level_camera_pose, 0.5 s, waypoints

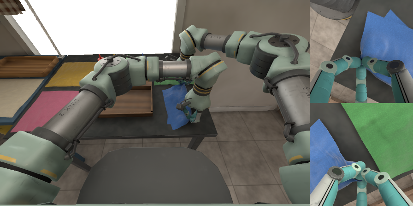R 142 461 536, 1 100 9, 86 -5 51, 10, tips 0 -1 146, -13 1 140, -20 13 145. L 157 463 303, -3 100 -9, -88 2 47, 3, tips 0 10 145, 7 -5 144, -8 -5 144. Base. Head 0 50. Camera 509, 0 77 64, 100 0 0
R536615384501600509586495551010t500500500i500500500m500500500 L539616326497600491412502547003t500500500i500500500m500500500 B500500500 E500500

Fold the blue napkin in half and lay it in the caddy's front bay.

R536614384501600509586495551011t500510494i500490497m507495497 L539615326497600491412502547000t500495498i494504497m505503497
